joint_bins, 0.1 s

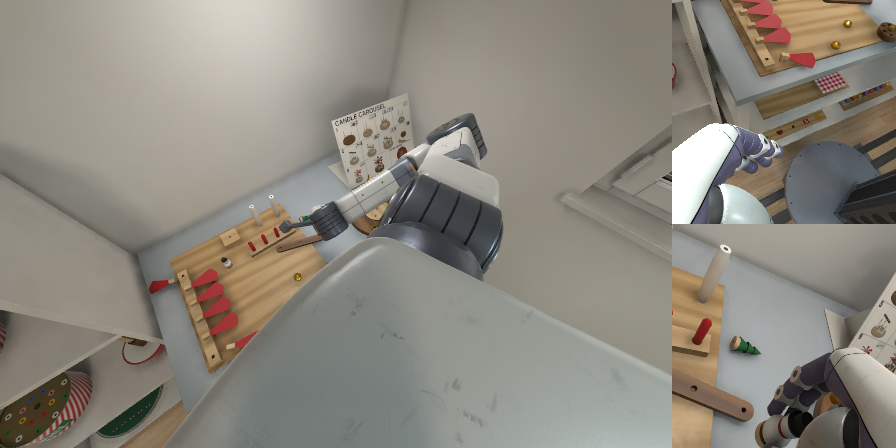R joints 5 76 -49 134 11 -84 115, 342 -374 914, 1 0 -100, 66 -75 1, 19, tips 14 29 124, 24 64 125, 6 64 126, -10 42 59, -22 40 54. L joints -57 39 48 133 95 -92 -11, 151 332 1006, -57 -37 -74, -79 49 37, 96, tips 15 12 123, 21 -106 124, 4 -106 125, -13 -107 122, -28 -104 102. Torso joints 821. Base. Head -58 55. Camera 88 -61 1521, 30 -49 -82, -85 -53 0

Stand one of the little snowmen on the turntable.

127 133 134 127 143 116 149 12 128 128 128 128 128 128 128 128 128 128 128 128 128 128 128 128 128 128 128 128 128 128 255 128 128 128 128 128 128 128 128 128 128 128 128 128 128 128 128 128 128 128 128 128
